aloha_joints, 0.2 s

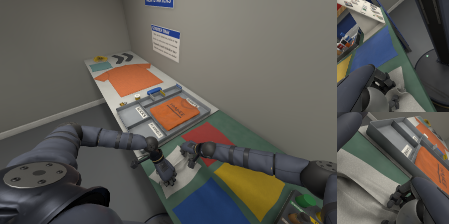R joints 71 14 -114 85 53 -26 28, 470 75 16, 0 0 -100, 41 91 0, 29, tips 15 17 126, 21 53 121, 4 69 124, -12 67 122, -28 69 109. L joints 43 53 -85 110 89 -51 -71, 302 135 13, -1 -2 -100, 41 91 -2, 4, tips 17 -41 119, 21 -56 122, 4 -65 123, -12 -65 122, -28 -67 109. Torso joints 799. Base. Head 24 44. Camera 124 33 695, 66 29 -69, 41 -91 0
[0.746, 0.926, -1.484, 1.924, 1.551, -0.887, -1.234, 0.04, 0.017, -0.041, 0.119, 0.021, -0.056, 0.122, 0.004, -0.065, 0.123, -0.012, -0.065, 0.122, -0.028, -0.067, 0.109, 1.233, 0.246, -1.984, 1.481, 0.918, -0.457, 0.489, 0.31, 0.015, 0.017, 0.126, 0.021, 0.053, 0.121, 0.004, 0.069, 0.124, -0.012, 0.067, 0.122, -0.028, 0.069, 0.109, 0.799, 0.000, 0.000, 0.000, 0.419, 0.767]

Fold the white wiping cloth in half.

[0.742, 0.922, -1.483, 1.912, 1.557, -0.885, -1.246, 0.00, 0.016, -0.037, 0.121, 0.020, -0.050, 0.122, 0.004, -0.060, 0.124, -0.012, -0.056, 0.122, -0.027, -0.059, 0.109, 1.220, 0.246, -1.979, 1.471, 0.904, -0.442, 0.489, 0.00, 0.017, 0.038, 0.120, 0.020, 0.040, 0.120, 0.004, 0.054, 0.123, -0.012, 0.053, 0.122, -0.028, 0.055, 0.109, 0.799, 0.000, 0.000, 0.001, 0.417, 0.767]
